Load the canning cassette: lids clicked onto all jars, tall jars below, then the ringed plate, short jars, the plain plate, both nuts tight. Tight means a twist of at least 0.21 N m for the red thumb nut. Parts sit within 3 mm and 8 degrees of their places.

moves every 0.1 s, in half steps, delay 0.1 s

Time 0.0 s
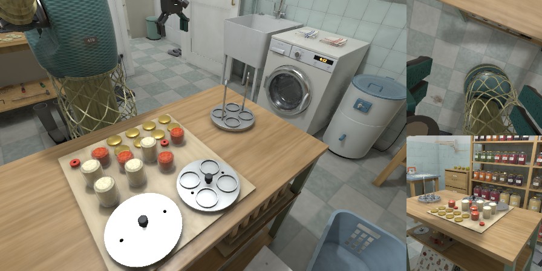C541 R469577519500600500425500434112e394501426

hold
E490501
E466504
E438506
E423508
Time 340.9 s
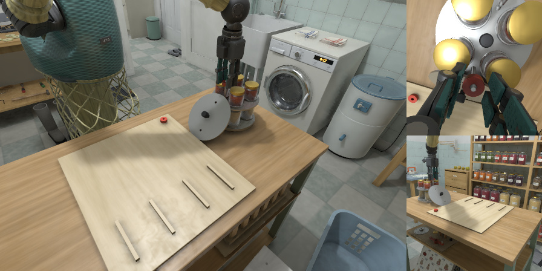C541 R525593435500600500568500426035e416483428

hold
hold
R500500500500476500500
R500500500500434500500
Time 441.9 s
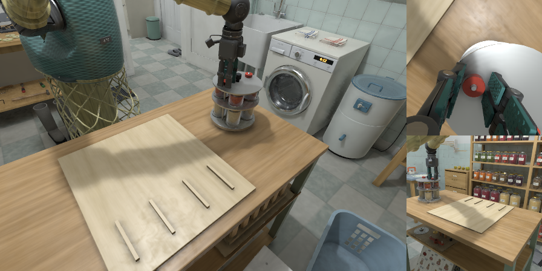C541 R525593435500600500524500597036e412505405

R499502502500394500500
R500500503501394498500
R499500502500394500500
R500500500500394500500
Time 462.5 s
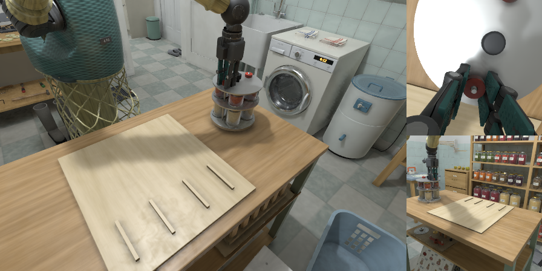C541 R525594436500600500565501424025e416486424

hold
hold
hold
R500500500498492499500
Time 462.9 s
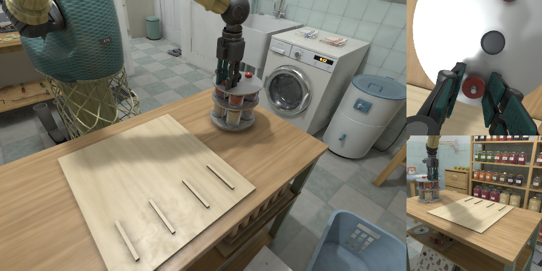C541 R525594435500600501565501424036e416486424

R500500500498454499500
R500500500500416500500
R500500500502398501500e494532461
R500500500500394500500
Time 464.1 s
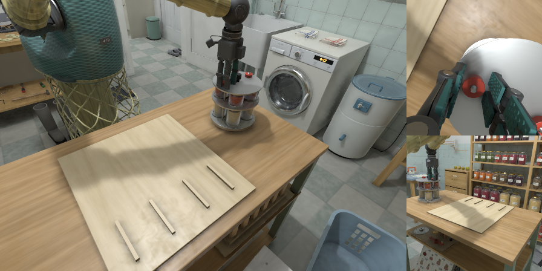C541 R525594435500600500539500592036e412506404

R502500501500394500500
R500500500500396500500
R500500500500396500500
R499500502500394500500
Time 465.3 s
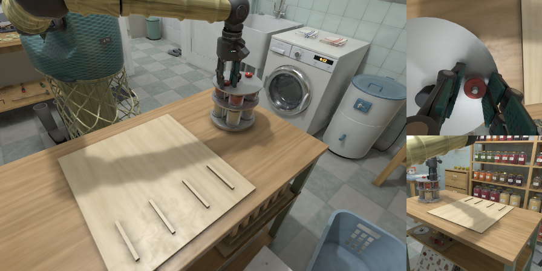C541 R525594435500600500409500458036e412525395

R500498500500400500500
R500500500498402499500
R500500500500414500500
R500500500500432500500
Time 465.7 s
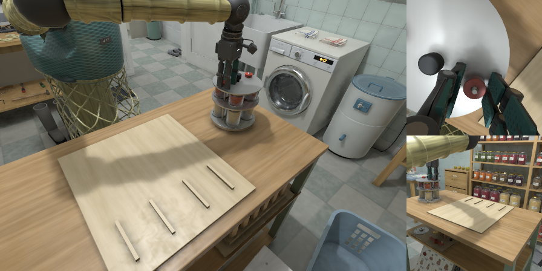C541 R525594435500600500461500408036e412528394

R500500500500460500500
R499500502500484500500
hold
R500500500500500500484
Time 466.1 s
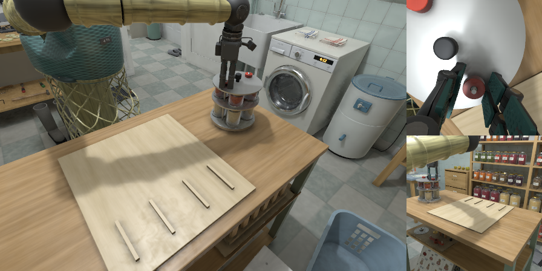C541 R525594435500600501486501401036e412529394

R500500500
hold
hold
R502500501498504499500
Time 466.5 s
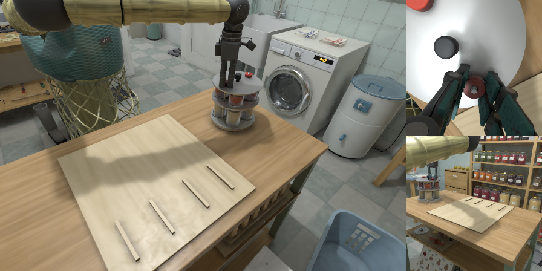C541 R525594435500600501486501401025e412529394

R502500501498536499500
R502500501499574502500
R502500501499596502500
R502500501500600500500
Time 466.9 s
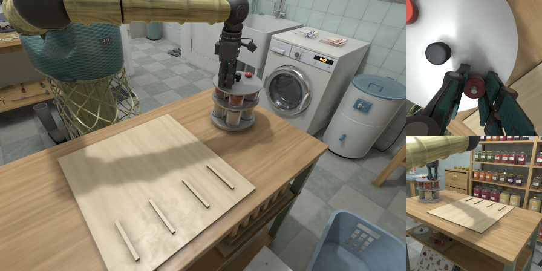C541 R525594435500600500451500413025e412527395

R502500501500602500500
R502500501500602500500
R502500501500602500500
R502500501500604500500
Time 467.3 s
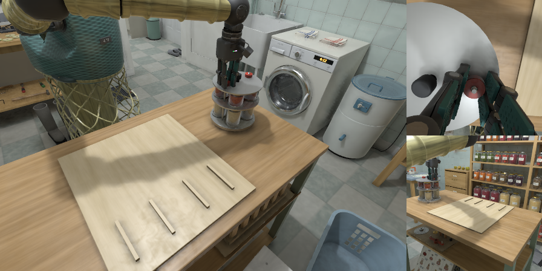C541 R525594435500600500404500471025e412522396

R502500501500606500500
R502500501500606500500
R502500501500606500500
R502500501500606500500
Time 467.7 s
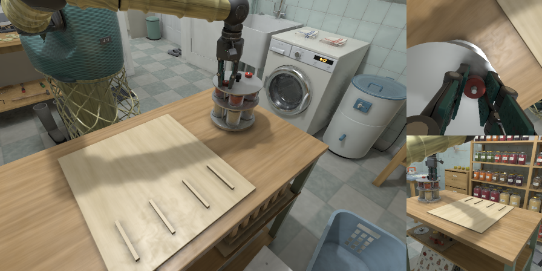C541 R524594435500600500412500548025e412517398

R502500501500606500500
R503500503500606500500
R502500501500606500500
R502500501500606500500
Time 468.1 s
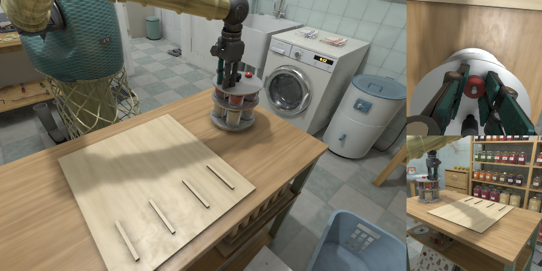C541 R524594435500600500473500596025e412511401

R503500500500606500500
R503502500500606500500
R503502500500608500500
R503502500499608502500
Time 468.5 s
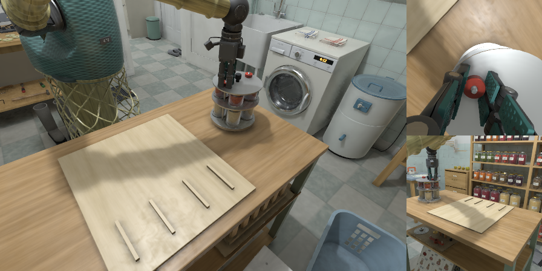C541 R524594435500600500550500586025e412504405

R503502500499606502500e506460534
R503502500500606500500
R503502500499606502500
R503502500499606502500
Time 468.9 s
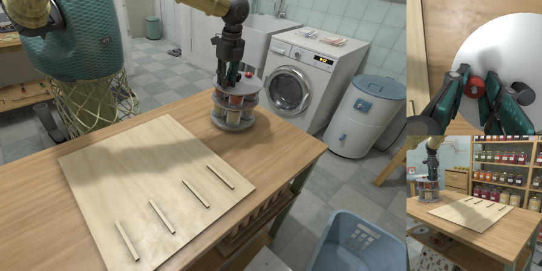C541 R525594435500600501597500524025e414497412

R501502498497606500500
R500502500497608500500
R500502500499598502500
R500502500499578502500
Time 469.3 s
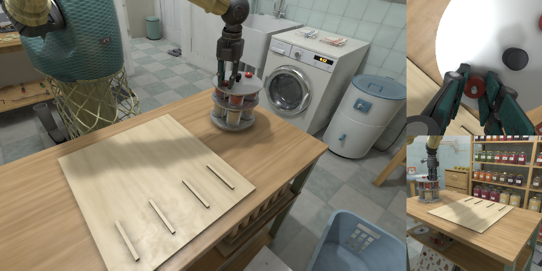C541 R525594435500600501585500448025e415489420

R501502498499550502500
R500502500498522499500
hold
hold
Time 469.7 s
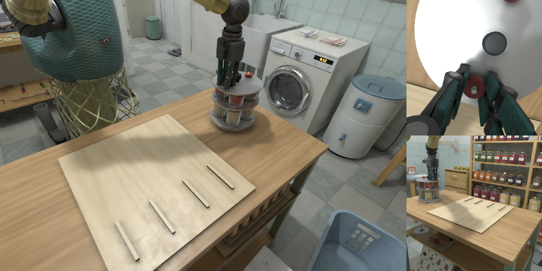C541 R525594436500600500566500425025e415487423

R500500500500500500500
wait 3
R500500500500500500511
hold
hold
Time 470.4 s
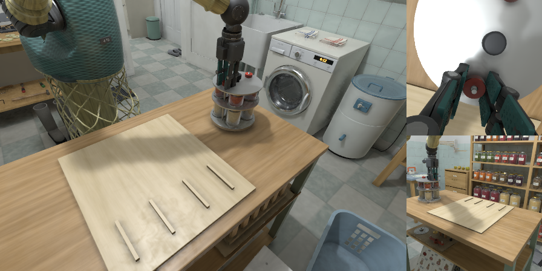C541 R525594435500600500566500424036e415487423

hold
R500498500500498500500
R502500501500468500500
R502502501500428500500
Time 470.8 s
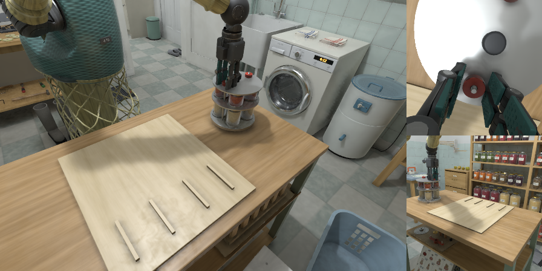C541 R525594436500600500573500431036e415488422

R500502500500406500500
R500500500500402500500
R499500502500402500500
R500500500500402500500
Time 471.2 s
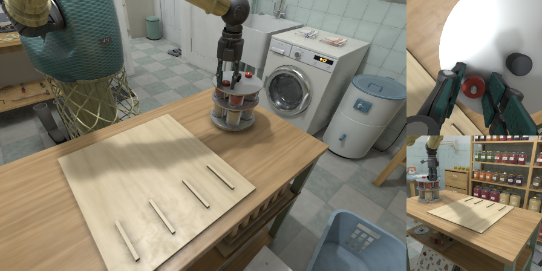C541 R525594436500600500600500496036e414495413

R500500500500402500500
R500500500500402500500
R500500500500404500500
R502500501501404498500
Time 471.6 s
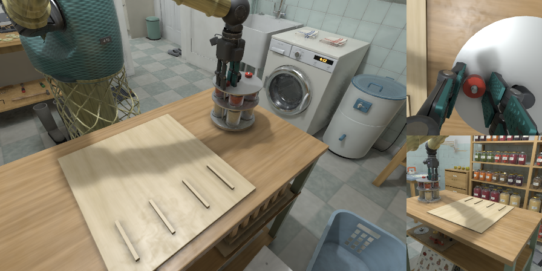C541 R525594435500600500576501565036e413503407

R502500501501402498500
R499500502500402500500
R499500502500402500500
R502500501500402500500
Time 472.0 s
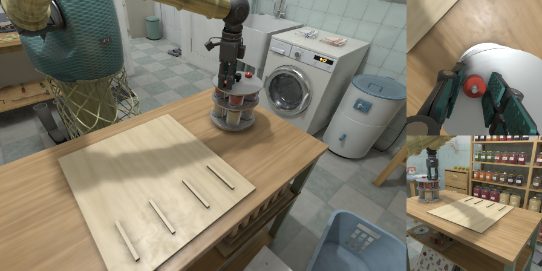C541 R525594435500600500513500599036e412509402

R500500500500402500500
R500500500500404500500
R499500502500418500500
R500500503500436500500
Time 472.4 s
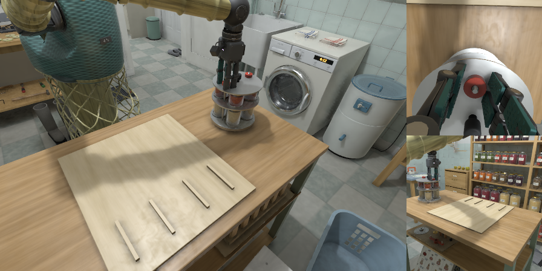C541 R525594435500600500446500584036e412515399

R500500500500462500500
hold
hold
hold
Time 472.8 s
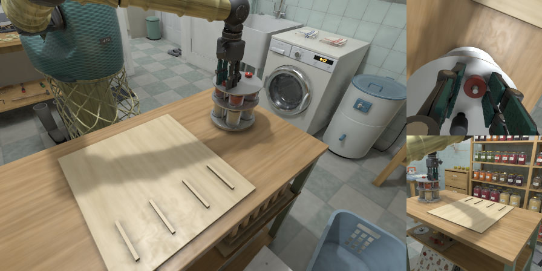C541 R525594435500600500433500574036e412516398

hold
R503478503500498500500
R506456505500492500500
R513444513500482500500
R520448520500470500500
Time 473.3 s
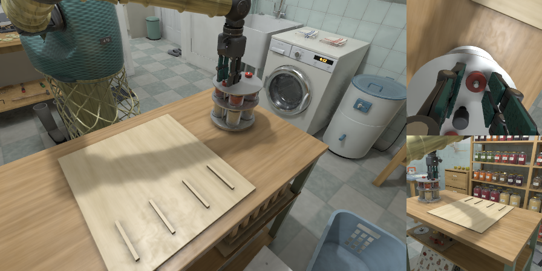C541 R526588436500600500430500571036e413514400

R526460522500466500500
R526476522500466500500
R525484521500466500500
R525490521500464500500
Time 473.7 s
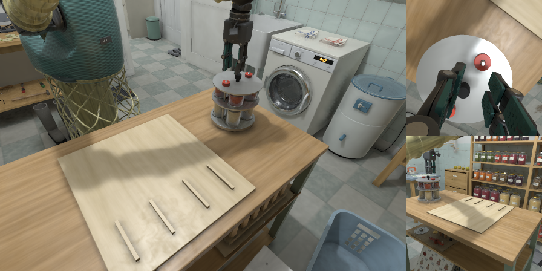C541 R531581440500600501414499551036e417514405

R525494521498464499500
R526496522498464499500
R526496522500466500500
R525500521500466500500
